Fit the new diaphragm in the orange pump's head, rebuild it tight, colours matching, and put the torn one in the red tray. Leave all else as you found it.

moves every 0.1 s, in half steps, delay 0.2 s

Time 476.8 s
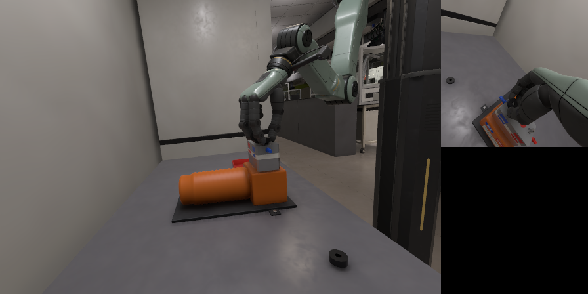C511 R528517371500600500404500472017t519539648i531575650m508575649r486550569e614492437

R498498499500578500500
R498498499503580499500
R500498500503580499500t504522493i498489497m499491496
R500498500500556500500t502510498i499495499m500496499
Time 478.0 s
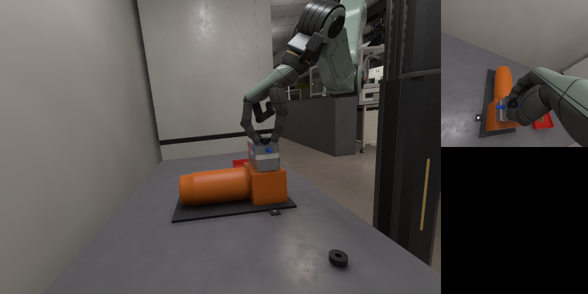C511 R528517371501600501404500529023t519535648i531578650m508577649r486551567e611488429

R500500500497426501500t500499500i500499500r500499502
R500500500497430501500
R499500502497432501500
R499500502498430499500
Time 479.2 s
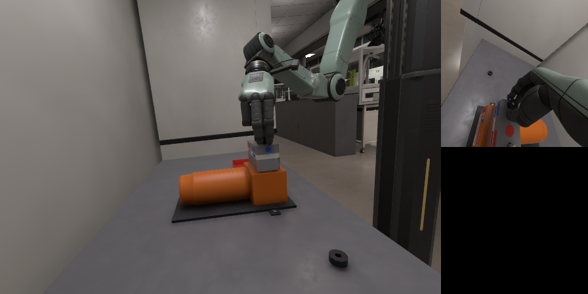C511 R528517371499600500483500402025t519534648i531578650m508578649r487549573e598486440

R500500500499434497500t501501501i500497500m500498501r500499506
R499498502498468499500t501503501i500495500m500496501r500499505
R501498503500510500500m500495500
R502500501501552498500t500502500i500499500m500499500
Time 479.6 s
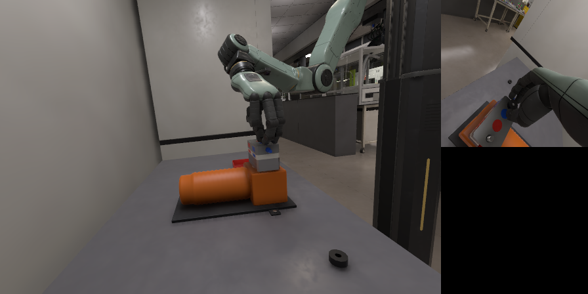C511 R527517371500600500534500406023t519534648i531577650m508577650r487549578e587479436

R502500501501576498500t501508498i499496499m500495498r500500499
R502500501500580500500t502517494i498492497m499491496r500500496
R502500501499580502500t503522493i498490497m499488495
R502500501501576503500r500500496
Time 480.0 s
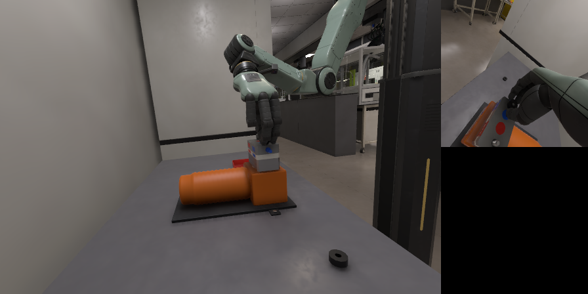C511 R528517371501600500495500400020t519537649i531575650m508576651r487548579e598486440

R500498500502574501500t503523492i498488496m500487494r500500497
R500498500500572500500i498487496r500500497
R500500500499570502500r500501497
R500498500501570503500m499487495r500501497
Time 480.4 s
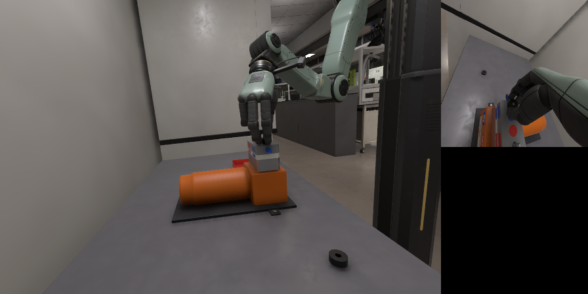C511 R528517371501600500442501419017t519538648i530575650m508575650r487548574e609491442

R502498501502570501500i498488496m499488495r500501497
R500500500500570500500
R500498500500570500500t502521493r500501497
R500498500502572501500
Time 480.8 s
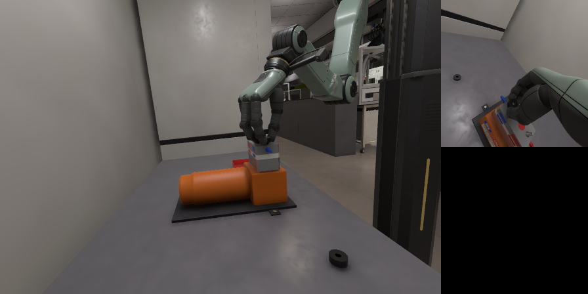C511 R528517371501600500408500460017t520538648i531575650m508575650r487550570e614492439

R500500500503574499500
R500498500501578498500i498489496r500501499
R500498500500580500500
R500498500502580501500
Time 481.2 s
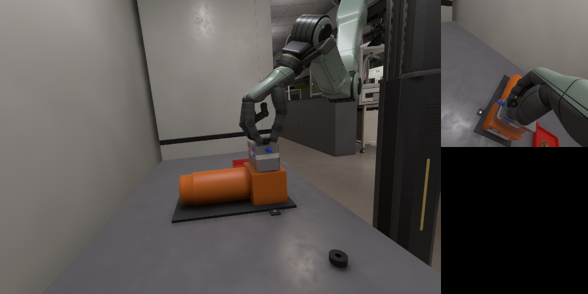C511 R528517371501600499401501515017t520538648i531574650m508574650r486550568e611489430

R502498501502554501500
R501498503501520498500
Rt502521494m500489496
R501498503500500500500t502521493
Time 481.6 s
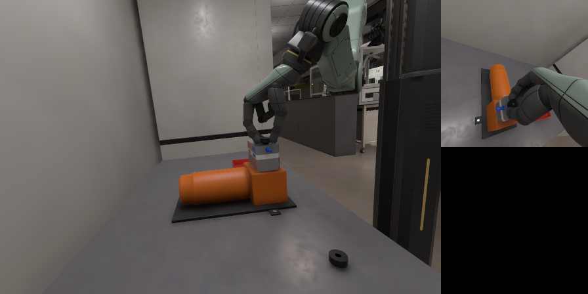C511 R528517371500600500419500559017t520538648i531575650m508574650r486551567e607484421

Rt502523492m500489495
Rt501519494i499490497m500491496
R502498501500498500500t500508498i499496499m500496498
R502498501500496500500t500499500i499500500m499500500
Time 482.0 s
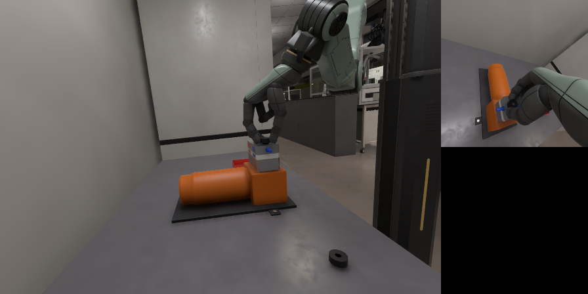C511 R528517371500600500420500559018t520538648i531574650m508574650r486551567e607483421

R502498501500494500500i499501500
R501500503500490500500t500499500m500501500
R501500503500466500500t500499500i500501500
R502500501500436500500t500498500i500502500m501502500
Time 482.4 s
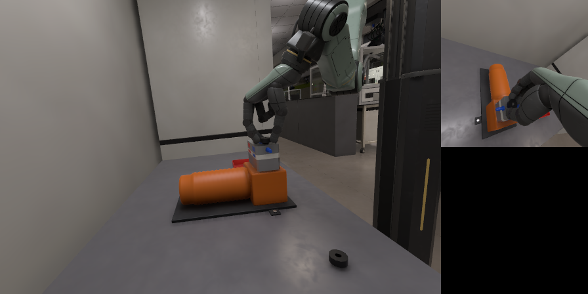C511 R528517371500600500417500556021t520535649i530576650m507575650r486551567e607484422

R502500501498422499500t499498500m500502500
R499498502498420499500
R499500502499422502500
R500500500499426502500m500501500r500499501
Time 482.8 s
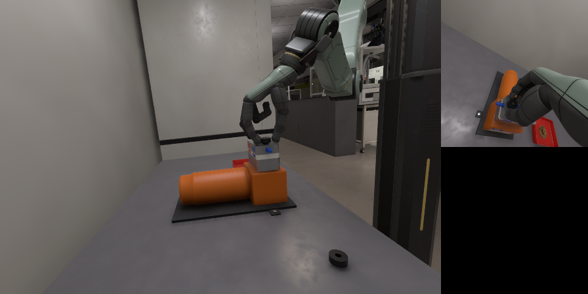C511 R528517371501600500400501505025t520533649i530578650m508578650r486551567e612490433

R500500500498428499500r500498506
R500498500498430499500r500498507
R499498502497432501500r500498507
R499500502497430501500r500499506
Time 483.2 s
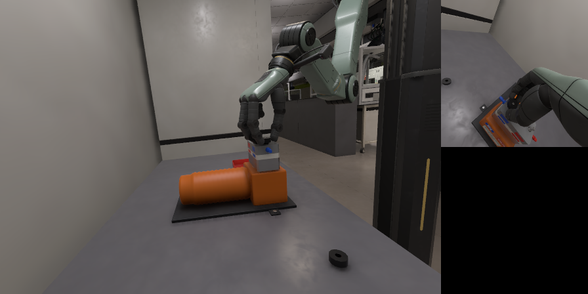C511 R528517371501600501412501452026t519533649i530578650m508579650r487549572e613492440

R500500500498428499500
R500500500498428499500r500500503
R497500501498426499500
R497500501498424499500r500500501
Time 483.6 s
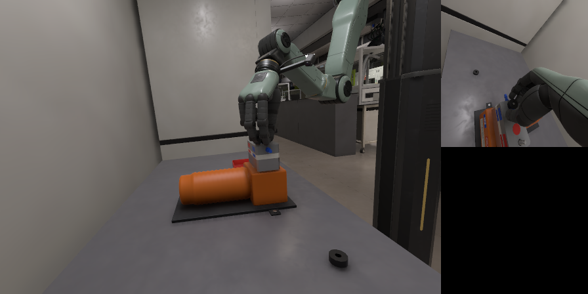C511 R528517371500600501450500414026t519533649i530578650m508579650r487548578e607491442

R497498501498420499500r500500501
R498498499501418498500
R498498499501418498500
R500498500499438497500t500504500i500497500m500496500
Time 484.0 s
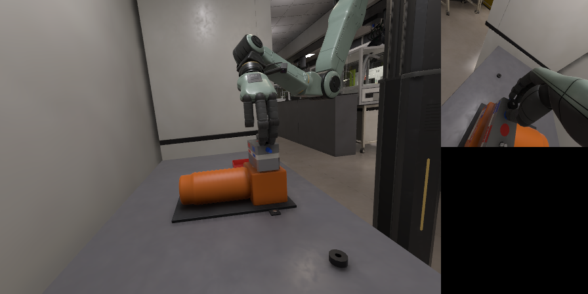C511 R528517371499600501508501400026t519533649i530578650m508579650r487548579e594484438

Rt500505500i500495500m500494500
R501500503500514500500t500505500
R502498501500554500500t500504499i500499500m500498499
R502500501500576500500t501513496i499495498m500494496r500501497
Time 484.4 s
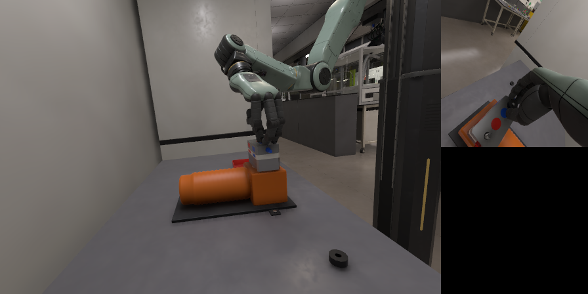C511 R527517371500600500530500405021t519536649i531575650m508575651r487548579e588480436

R502500501500582500500t503521493i499491497m500489495r500500496
R500500500500580500500
R501498498499576502500t503521493i498489497m499488495r500500497
R501498498501574503500t503522492i498489496r500500497
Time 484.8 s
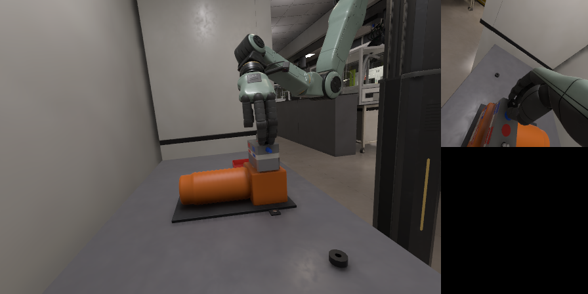C511 R528517371501600500471501404018t519538648i531575650m509575650r487548576e602488441

R500498500502572501500r500500497
R500498500500570500500t503521493i498490496r500501497
R500498500499568502500t503521493m500488495r500501497
R500498500501568503500
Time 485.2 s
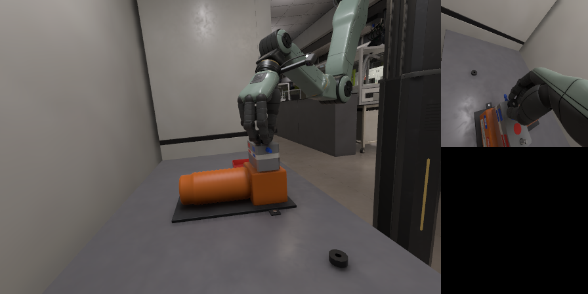C511 R528517371501600500425501433017t519538648i531574649m508575650r487549572e611492442

R500498500502570501500r500501497
R500498500500572500500
R500498500500572500500
R500498500502574501500r500502499
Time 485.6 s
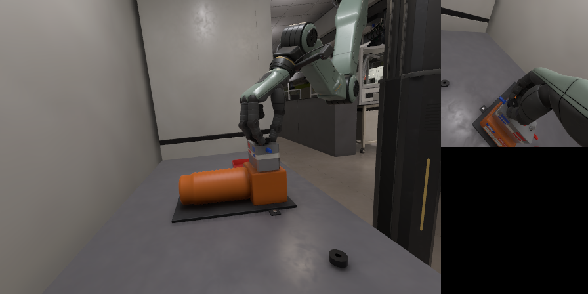C511 R528517371500600499402500481018t520538648i530575649m508575650r486550569e614492437

R500498500503578499500
R500498500501580498500
R499498502500578500500t502518494i499491497m499491496
R499496502502550501500t500507498i500497499m500496499
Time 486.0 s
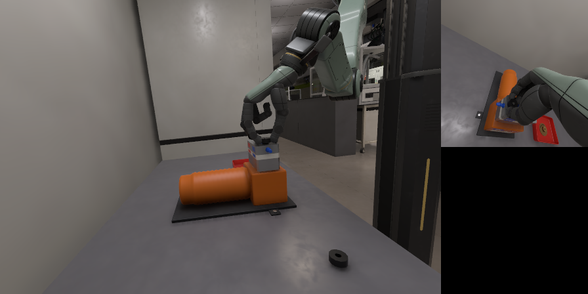C511 R528517371501600499408501539018t520538648i530575649m508575650r486552568e610487426

Rt500500499i500501500m500501500r500499500
R501498503500498500500t500499500
R501498503500488500500i499501500m500501500
R502498501500460500500i500501500m500501500
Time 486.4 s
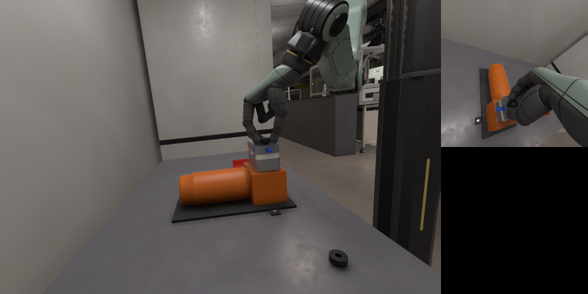C511 R528517371500600500418500558021t520536648i531576649m508576650r486551568e607484421

R500500500498432499500t500500499i500502500m500502500
R501500503498422499500
R501500503500422500500
R501500503499424502500i500499500
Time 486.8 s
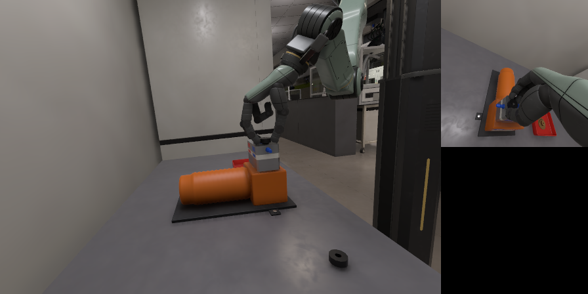C511 R528517371501600500402501519024t520535648i531578649m508578650r486551568e611489430

R500500500497426501500t500500501r500500501
R500500500498428499500m500501500r500499503
R500500500500430500500t499499501i500501500r500497512
R500500500497430501500
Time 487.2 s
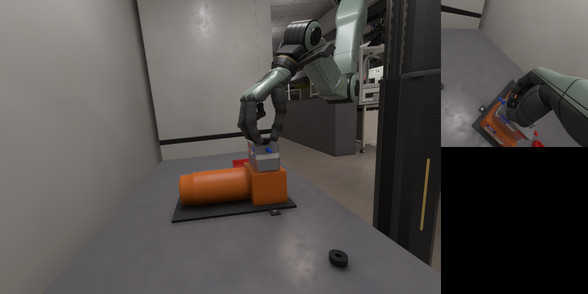C511 R528517371501600501407501463024t520535648i531577650m508578650r487551569e613492439

R500500500498430499500
R499500502498428499500
R499500502498426499500
R499500502498426499500
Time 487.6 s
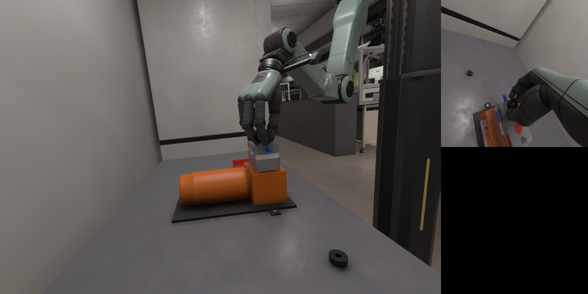C511 R528517371500600501439501421025t520534649i531579650m508579650r487548580e609491442

R500500500498424499500
R498498499498420499500
R497498501499418497500
R497498501501418498500i500501500m500499500
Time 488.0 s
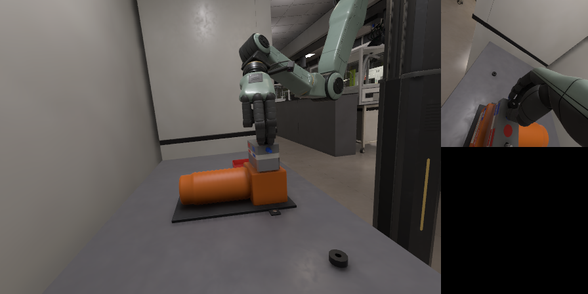C511 R528517371499600500494500400025t520534649i531579650m508579650r487548580e597486440

R500498500500442500500t500504500i500497500m500496500
R500498500498476499500t500505500i500496500m500495500
R502500501499518497500m500495500
R502500501501558498500t500499500i500499500m500500499
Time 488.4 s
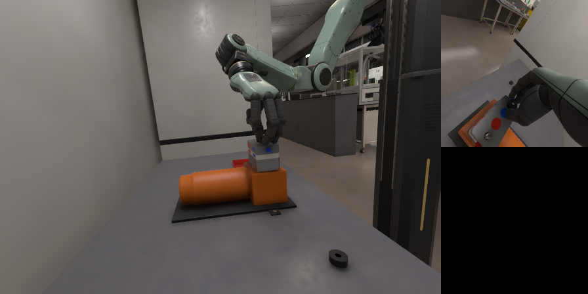C511 R527517371499600500535500406021t520536649i531577650m508576650r487548580e587479436

R502500501500578500500t501510497i499497499m500495498r500500498
R502500501500580500500t503519494i499492498m499491496r500500496
R503500499500578500500t503526491i498489496m499487494
R501500498499576502500t503524492r500500496
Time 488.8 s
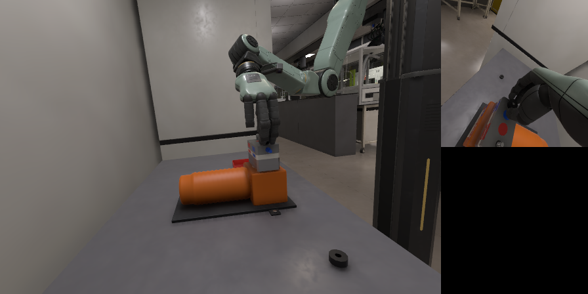C511 R527517372501600500485501401019t519538648i531576650m508576650r487548578e598487440

R501498498501574503500m500487495r500500497
R501498498501572503500m500488496r500500497
R501498498499570502500i499489497r500501497
R500498500500568500500m499488495r500501497
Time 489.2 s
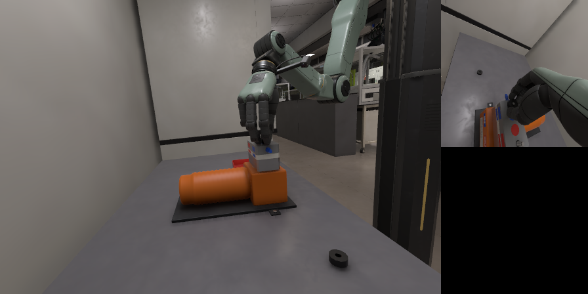C511 R528517371501600500434501425017t519538648i530575649m508575650r487548574e610492442

R500498500502568501500
R501500498502570501500r500501497
R501500498500572500500
R500498500500572500500
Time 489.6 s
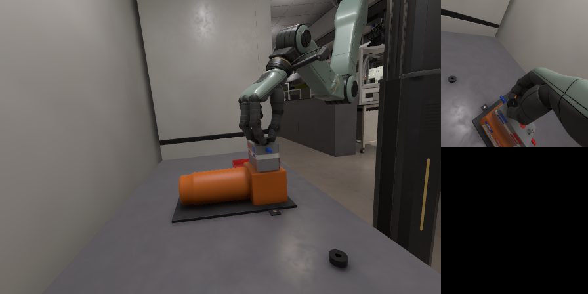C511 R528517371501600500405500469017t519538648i531575649m508575650r486550570e614492439

R498500499502576501500t503522492r500501498
R498500499503578499500
R500498500501580498500
R500498500500576500500
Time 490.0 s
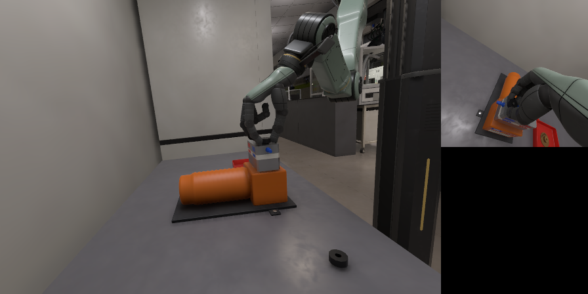C511 R528517371500600500403500526017t520538648i531575649m508574650r486551567e611488429

R500498500502548501500
hold
R499498502501502498500
hold
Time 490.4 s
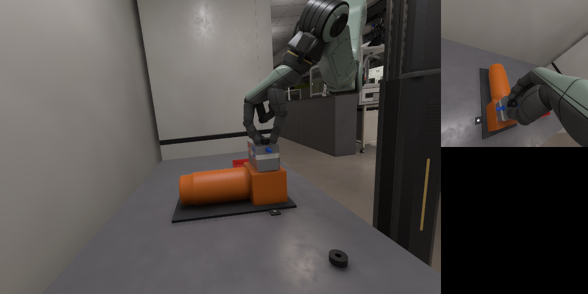C511 R528517371500600500419500559017t520538648i531575650m508574650r486551567e607484421

Rt503524492r500501500
Rt502518495i498492498m500492497
Rt501506498i499497499m500497499r500500501
R499498502500498500500t500499500i500501500m500501500r500499500
R499498502500494500500
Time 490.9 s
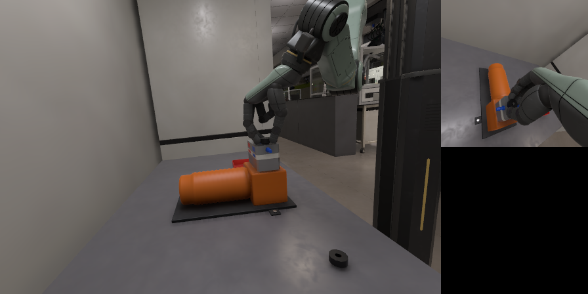C511 R528517371500600500419500559018t520538648i531575650m508574650r486552567e607483421

R502500501500486500500i500501500m500501500
R502500501500458500500t500500499i500501500m500501500
R502500501498432499500t500499500i500502500m500502500
R501500503498422499500t500499500
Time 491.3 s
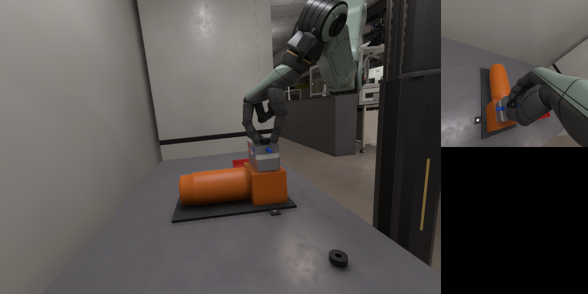C511 R528517371500600500414500551021t520536649i531577650m508576650r486551567e609486424

R499500502499422502500
R500500500499424502500m500501500r500499503
R500500500498426499500m500501500r500499506
R500500500498430499500t500499500r500499506
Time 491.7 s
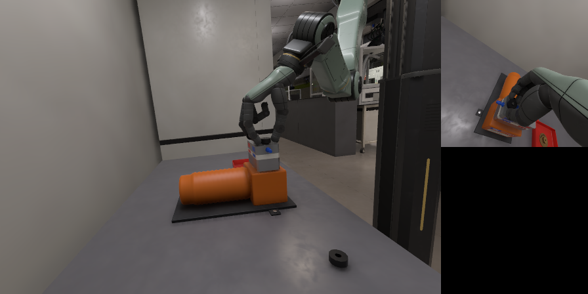C511 R528517371500600501400500495024t520535648i531578650m508577650r486551567e613491436

R499500502497432501500r500499507
R501500503498432499500r500499506
R500500500498432499500r500499505
R498500499498432499500
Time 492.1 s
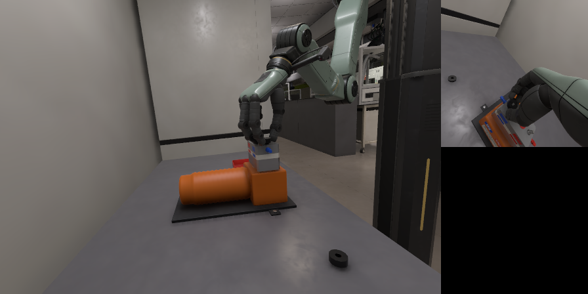C511 R528517371500600501417500444025t520534648i531578650m508578650r487549575e612492441

R499500502498430499500
R499500502498428499500r500500501
R499500502499424497500
R497498501501420498500
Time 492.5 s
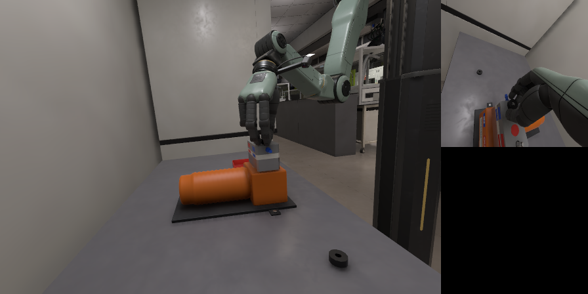C511 R528517371499600500457500410025t520534648i531578650m508578650r487548579e604490442

R498500499501418498500
R500500500499418497500
R500498500499442497500t500503500i499497500m500496500
R500498500501476498500t500504500i499496500m500495500
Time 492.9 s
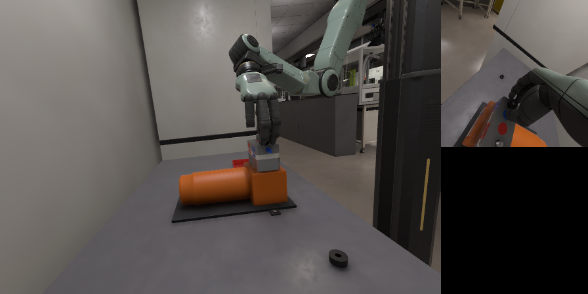C511 R527517371499600501517501401025t520534648i531578650m508578650r487548580e590481437

R502500501500518500500i500496500m500495500
R502498501500556500500t500501500i500500499m500499500
R502500501500578500500t501510497i499496498m500496497r500500498
R502500501500582500500t503519494i498492497m500491495r500500496
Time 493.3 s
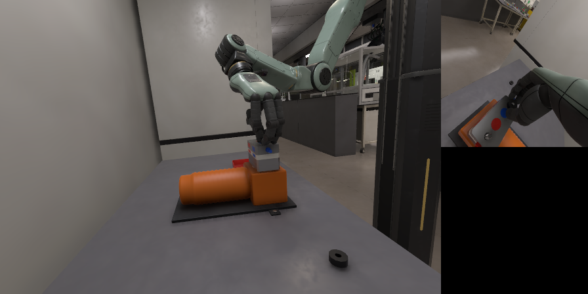C511 R527517371500600500523500403021t519535649i531575650m508575651r487548580e591483438

R502500501500578500500t503524492i498489497m499488494
R503500499500576500500t503522493r500500496
R503498499499574502500r500500497
R500498500501572503500i499489497r500500497
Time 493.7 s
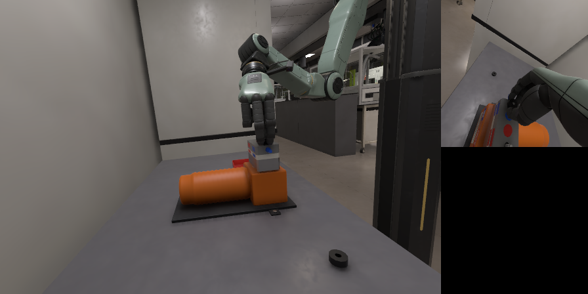C511 R528517371501600500464501407017t519538648i530575649m508575649r487548576e605490442

R500498500502570501500m500489496r500501497
R500498500500570500500r500501497
R501500498499570502500
R501500498502570501500r500501497
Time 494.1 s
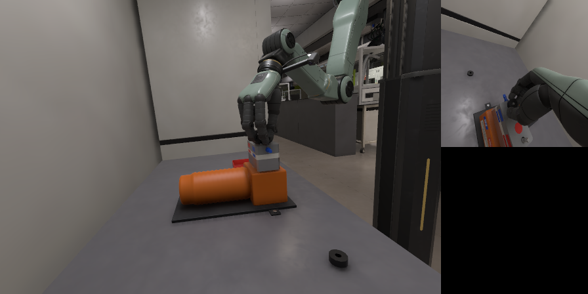C511 R528517371501600500421501439017t519538648i531575649m507574649r487549572e612492441

R500500500502570501500
R500500500502572501500
R500500500503574499500t504522492r500502499
R500500500501578498500
